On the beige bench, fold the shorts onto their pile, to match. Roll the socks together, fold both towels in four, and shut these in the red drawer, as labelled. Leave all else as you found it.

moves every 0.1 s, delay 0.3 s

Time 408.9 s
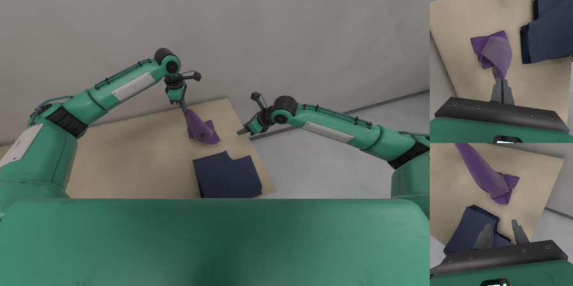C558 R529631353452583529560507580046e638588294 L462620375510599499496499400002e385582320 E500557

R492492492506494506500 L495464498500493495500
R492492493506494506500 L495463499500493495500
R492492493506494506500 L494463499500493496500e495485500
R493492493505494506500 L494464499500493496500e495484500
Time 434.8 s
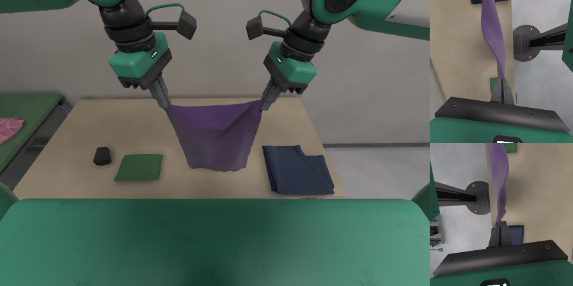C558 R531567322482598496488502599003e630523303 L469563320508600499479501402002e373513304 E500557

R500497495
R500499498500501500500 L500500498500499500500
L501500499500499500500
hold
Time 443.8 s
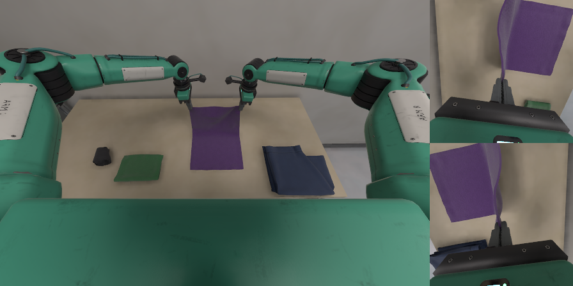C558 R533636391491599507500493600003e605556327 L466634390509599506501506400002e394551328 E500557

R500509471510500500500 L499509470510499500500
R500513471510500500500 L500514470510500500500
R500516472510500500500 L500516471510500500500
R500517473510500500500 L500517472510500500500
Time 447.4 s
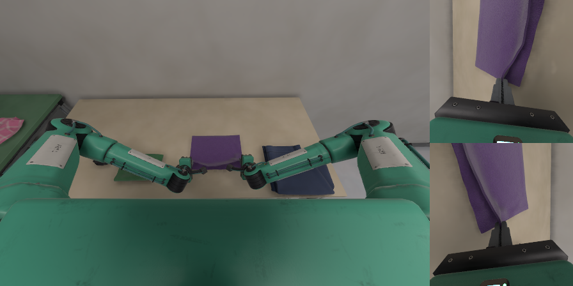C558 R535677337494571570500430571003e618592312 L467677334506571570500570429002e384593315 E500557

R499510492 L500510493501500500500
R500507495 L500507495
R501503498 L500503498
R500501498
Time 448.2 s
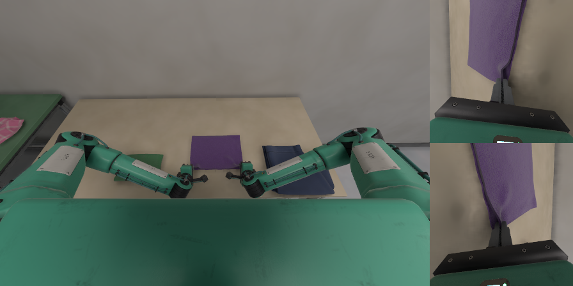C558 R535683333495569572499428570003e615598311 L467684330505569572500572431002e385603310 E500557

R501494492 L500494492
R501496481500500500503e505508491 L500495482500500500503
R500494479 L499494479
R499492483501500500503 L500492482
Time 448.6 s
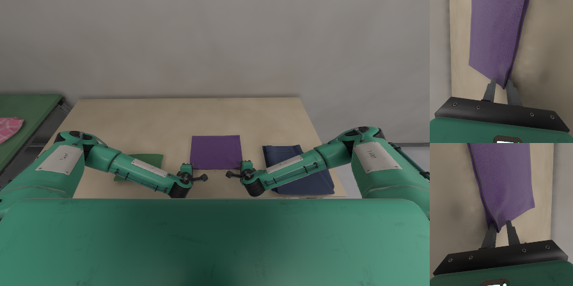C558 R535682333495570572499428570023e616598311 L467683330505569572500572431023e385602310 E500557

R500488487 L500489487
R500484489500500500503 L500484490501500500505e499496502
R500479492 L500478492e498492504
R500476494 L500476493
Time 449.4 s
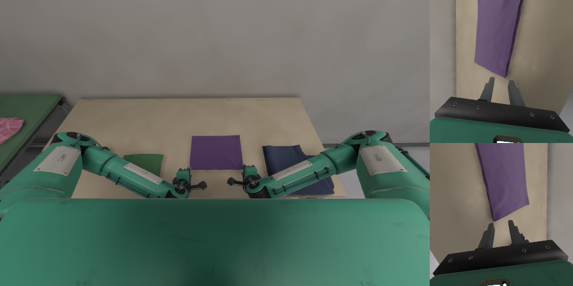C558 R535670322495570572499428570032e620598308 L467671319505569572500572431031e383602309 E500557

hold
hold
R499498505499497499503 L501498500498497499503
R498497513497493497505e501480510 L503497502496493497505
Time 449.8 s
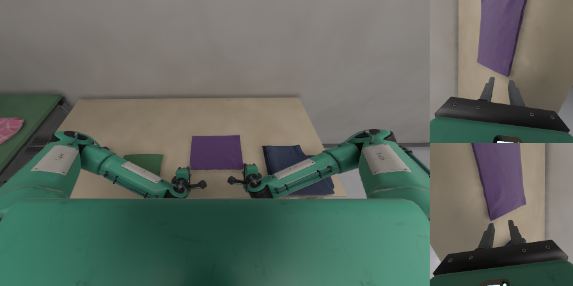C558 R535667322495569572499428570032e621597308 L467668319505569572500572431031e382601310 E500557

R497496521496489495500 L505496504495489496500
R496496525495486494500 L506496505494486495500
R495496526494486494500 L508496505493485494500e509506503
R494496526494485494504 L508496505494485494505
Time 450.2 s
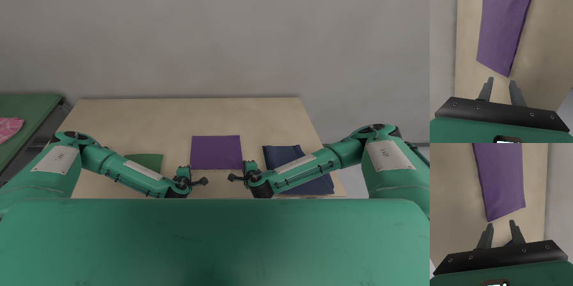C558 R534666326492572569492430571037e621593310 L468668320502572570508569428036e383601310 E500557

R493497525494485493500 L508497505494485495500
R492497524494485493503 L508498504493485494500
R491498523494486494500e490477512 L509499504493485494500
R491498521494486494500e491481510 L509499505494486495504
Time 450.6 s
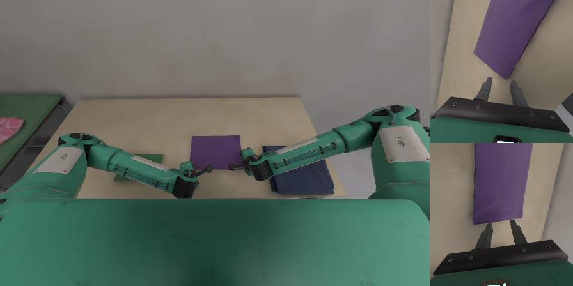C558 R532665338485578560469438573041e621580315 L471666322493578562530561426041e386604310 E500557

R491498521494485493500e489481511 L510499504494486494500
R491499520494485493504e485483512 L510499504493485494503
R489499520494486494500e485487511 L510499504493485494500
R490500518494486494500e485490510 L510500504494486494500
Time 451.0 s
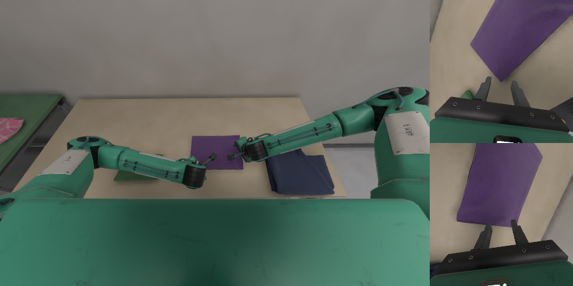C558 R529665348481585549448449568044e617569320 L475666324488585551551550430045e391609310 E500557

R490500517495486494500e483493510 L510500504494486494500
R489500517495485494503e481492511 L512501504493485494500
R489501516494485493500e478491512 L512502504493485494500
R487502516494485493500e476494512 L512502504494485494503
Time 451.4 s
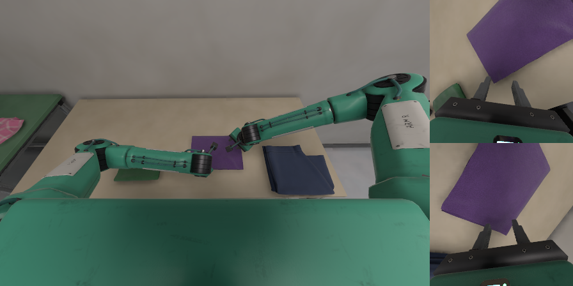C558 R524665357481591536429462559048e611563324 L480666327486591539571537440048e395613309 E500557

R485504515495486493500e473497512 L512504504494485494500
R484505514495486494500 L513505504493486494500
R483506513494485494500 L514506504493486494500
R482507513494485493503 L514508504494485495500
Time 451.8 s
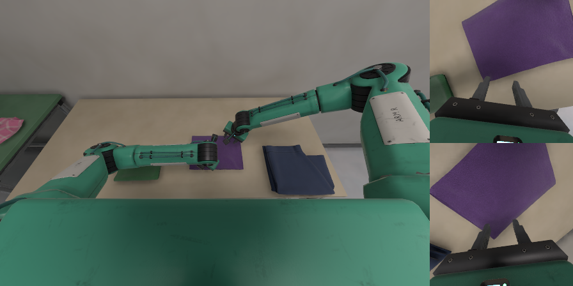C558 R519666365484596524414474544051e602560329 L485667329487596526586524455051e400617308 E500557

R481508512495486493500 L515509504494485494500e512508497
R480510512495486494500 L515509504494485494503
R479511511495485494500 L515510504494485494500
R479510509495485494500 L516510503494486494500
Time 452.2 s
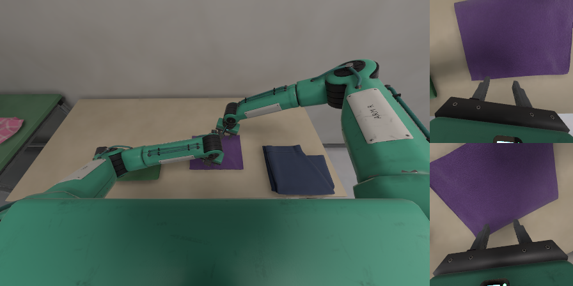C558 R511669372490599512404487525054e588560334 L491671331490599513596513474051e405622306 E500557

R484507507496489495500 L512508503495489495500
R489505504497493496500 L509505502496492497500
R495502502499496498500 L504502500
hold
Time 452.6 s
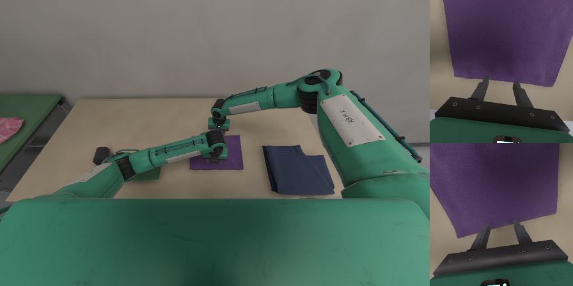C558 R502674376497600502400497504054e574568336 L498676333498600502600502495054e411626304 E500557

hold
hold
R500504499e497502499 L501504499
R500509500e494506499 L501509499501500499500
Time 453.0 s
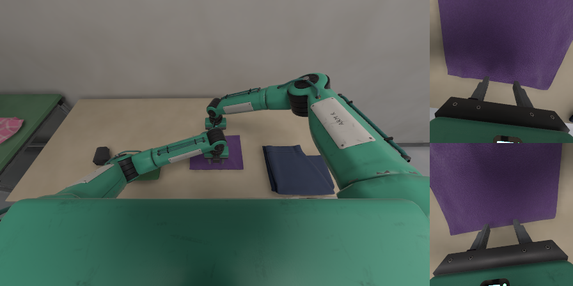C558 R500676377500600500400500499054e568571337 L499677333499600499600501500054e413628303 E500557

R500514500 L500514499
R500516501 L500517498
R500513500 L501514498
R501509500501501500500 L501509499
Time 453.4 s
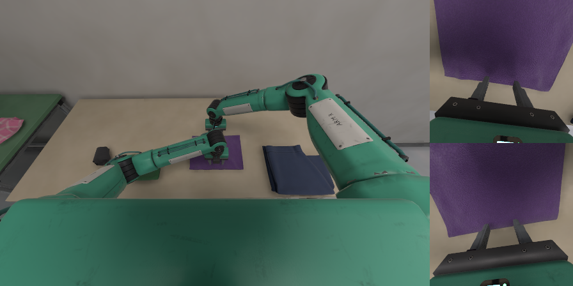C558 R500678378500600500400500500054e567571337 L500680333500600500600500500054e413629302 E500557

L500504499
hold
R500499499 L500499499
hold
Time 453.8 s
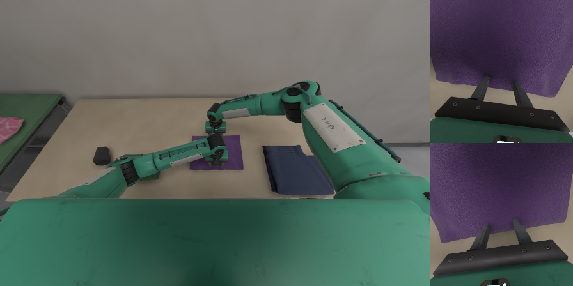C558 R500684378500600500400500500054e565576336 L500685333500600500600500500054e413630301 E500557

hold
R500500499 L500500499
R500502499 L500502499
R500503499 L500503499
R500502499 L501502499
R500502499 L500502499
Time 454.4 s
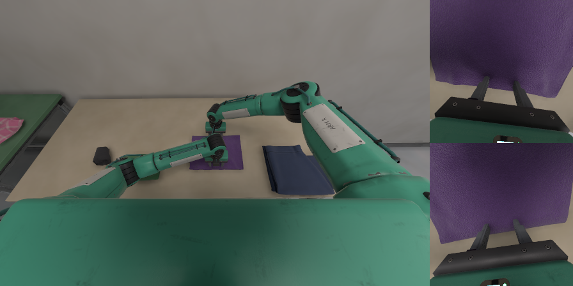C558 R500684378500600501400500500054e565577336 L500686333500600500600500500054e413630300 E500557

R500502499 L500503499
L500503499
hold
R500502499
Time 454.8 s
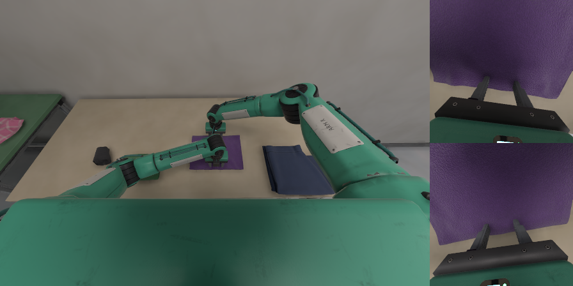C558 R500686379500600501400500500054e564578336 L500687333500600500600500500054e413631300 E500557

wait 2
R501501499500500500495 L500502499500500499494
hold
R500502499
hold
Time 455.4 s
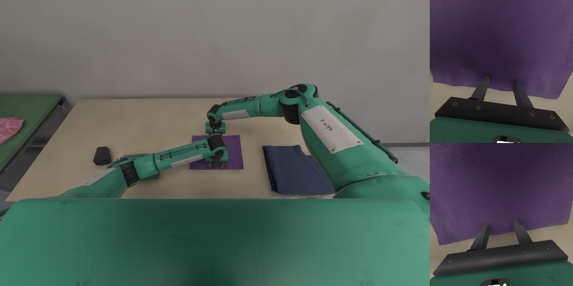C558 R500686379500600501400500500052e564578336 L500687333500600501600500500053e413631300 E500557

R500502499500500500493 L500502499500499500493
hold
R500502498500500500493 L500502499500500500494
hold
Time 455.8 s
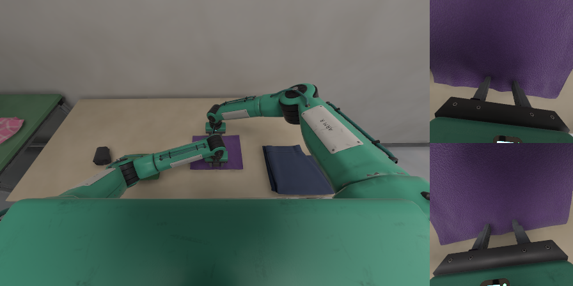C558 R500686379500600501400500500042e564578336 L500687333501600501600499500042e413631300 E500557

R501502499500500500494 L500502499500500500493
hold
R501502499500500500493 L500503499500500500493
hold
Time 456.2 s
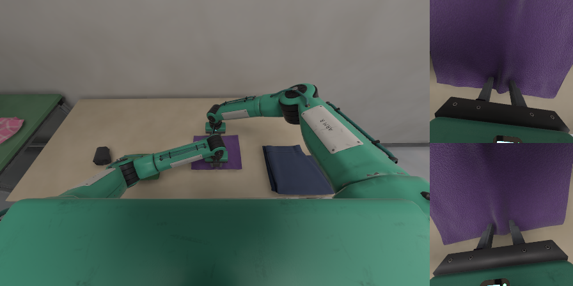C558 R500686379500600501400500501030e564578336 L500687333501600501600499500029e413631300 E500557

R501502499500500500493 L500502499500500500493
hold
hold
hold
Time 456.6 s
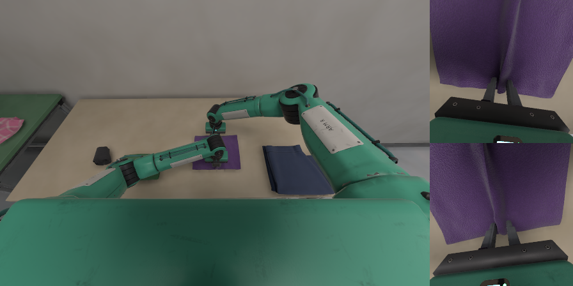C558 R500686379500600501400500500017e564578336 L500687333501600501600499500017e413631300 E500557

R501502499500500500491 L499502499499500501491
R501502499500500500491 L499503499499500501491
R501503499500500500494 L500503499500500500494
R501502499500500500494 L500502499500500500494
L499502499500500500495
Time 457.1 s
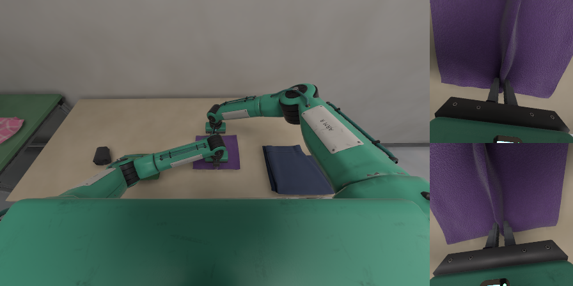C558 R500686379500600501400500501011e564578336 L500687333500600500600500500011e413631300 E500557

L499502499500500500495
L499503499500500500495
hold
L500502499
hold
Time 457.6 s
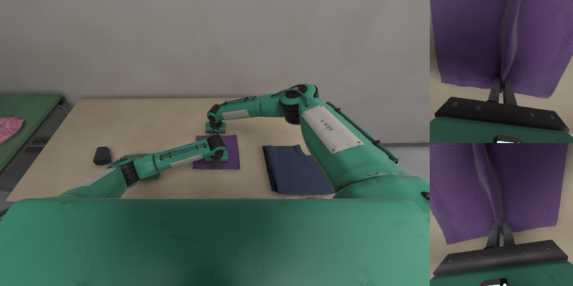C558 R500686379499600500400499501009e564578336 L500687333501600500600499500009e413631300 E500557

hold
R501495498 L499494499
R501486498500499499500 L500485499
R500476499 L500476499
R500468499 L500468498
R500464499e507477503 L499464499500501501500
R500464499499501500500e504476503 L499463499500502501500
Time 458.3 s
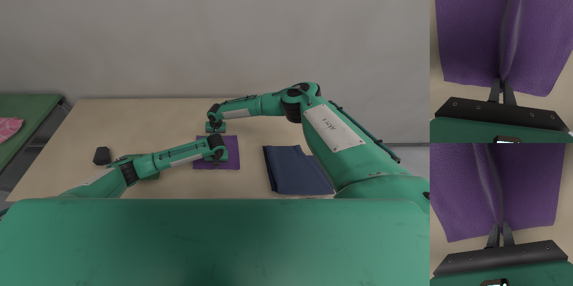C558 R500683378500600500400500500009e565576336 L500684333501600500600499500008e413630300 E500557

R500462499499502500500 L498462499500503501500
R500461499500503500500 L495461499500503500500e495480519
R500464499500503500500 L494465499499503500500e489470525
R499469499499504500500 L493471499499504500500e488466524
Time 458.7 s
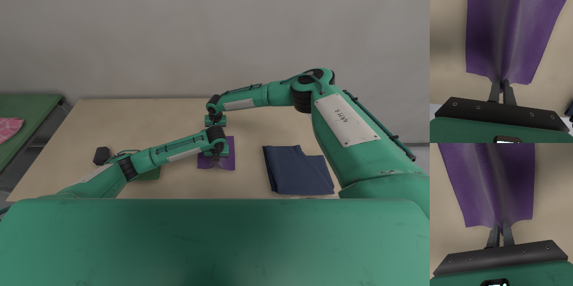C558 R500669378500600500400500501009e569566337 L500670333500600500600500499008e413627304 E500557

R500478499500508500500 L491479499500508500500e488474516
R500487497500512500500 L488487500500512500500
R500490496500515500500 L484490500500516500500
R500491496500517500500 L480491502500517501500
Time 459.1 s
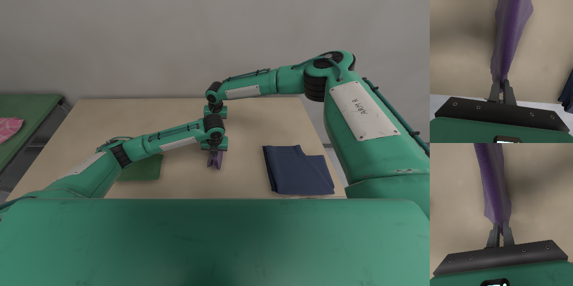C558 R500653378500600500400500506009e572556337 L497654333500600500600500494008e409616313 E500557

R499492495500517499500 L476493503500517501500
R499493494500517499500e497494500 L473493505500518500500
R499494492500518500500e498493500 L471494505500518500500
R500494491500518500500e499494500 L470495506500518500500
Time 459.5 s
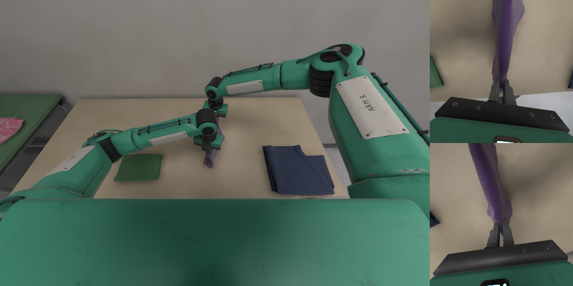C558 R500649377500600500403500524008e574553337 L492650334500600500597500476008e401609315 E500557

R501495491500518500500e500496500 L471496506500518500500
R500496491500518500500e499496500 L473497507500517500500
R500498491500518500500 L474498507500517501500
R499499491500517500500 L476498507500518501500
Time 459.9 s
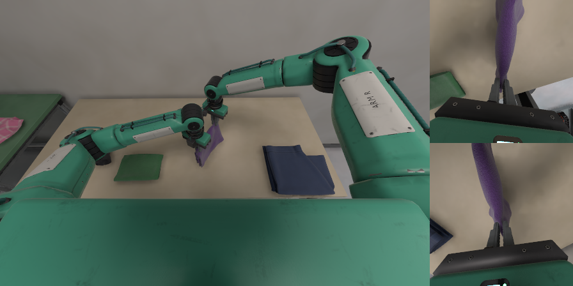C558 R500646374500600500414500552008e574549337 L478647337500600500585500448008e390603313 E500557

R498499490500517500500 L477499507500518500500
R497499489500518500500 L478499507500518500500
R495499488500518500500 L479499508500518500500
R493499488500517500500e491497501 L480499509500517500500
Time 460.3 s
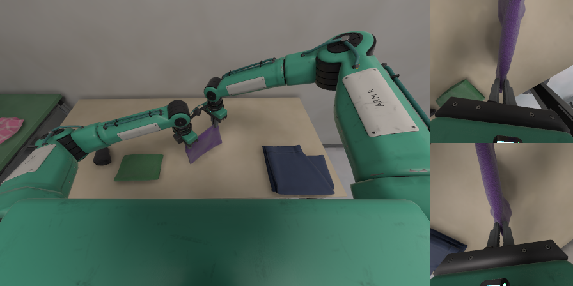C558 R499645371500600500431500572008e574547337 L466646340500600500569500427008e380598309 E500557

R491499487500518500500e489497501 L480500510500517500500
R490499485500518500500e488497501 L480500510501518500500
R489500484500518500500 L481500511501518500500
R488499484500517500500 L481499512500517500500
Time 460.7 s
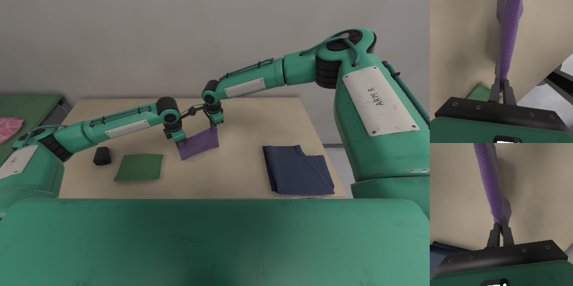C558 R497646366500600500453500588008e573545337 L457646344500600500547500412008e373593305 E500557

R488500483500517500500 L482499512500517500500e494497495
R488500484500517500500 L483499512500517500500
R490500486500514500500 L487500509500514501500
R493499490500509500500 L491499506501509501500
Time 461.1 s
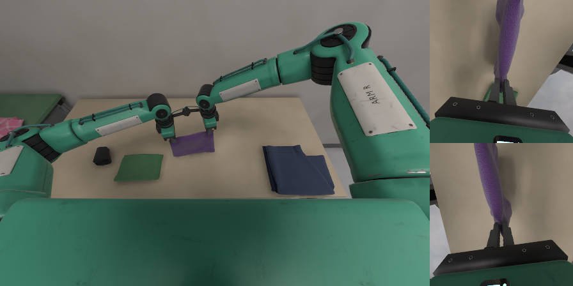C558 R491646360500600500478500597008e568543337 L447647349500600500522500402008e368589303 E500557

R497499494500505500500 L496499503501505500500
hold
hold
hold
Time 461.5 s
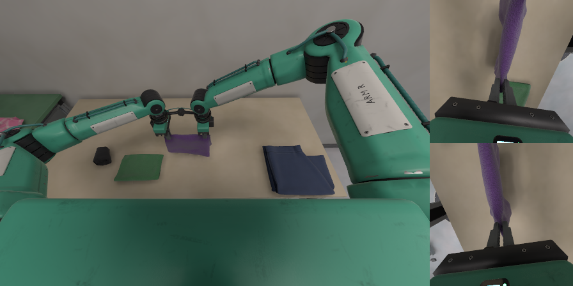C558 R487646354501600500498500600008e564542337 L441647354500600500502500400008e366588301 E500557

hold
hold
R502499499 L502499498
L503499498
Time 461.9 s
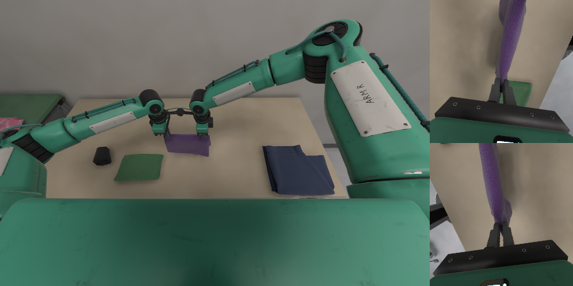C558 R486646354501600500499500600008e564542337 L441647354500600500501500400008e365588300 E500557

hold
hold
hold
hold
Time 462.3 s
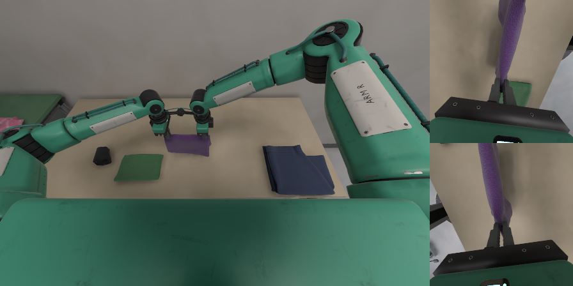C558 R487646354501600500499500600008e564542337 L441647354500600500501500400008e366588301 E500557

hold
hold
hold
R501503498504501500500 L501503498503501500500
